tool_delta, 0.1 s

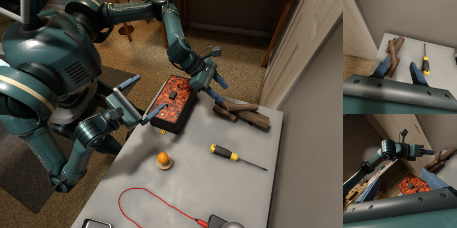R -115 392 353, 71 7 70, 62 42 -66, 110. L 127 467 395, 67 68 -28, -42 4 -91, 55. Base. Camera 628, -9 82 56, 99 11 0

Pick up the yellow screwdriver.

R500500500500500500500 L488515454476495521501 B500500500
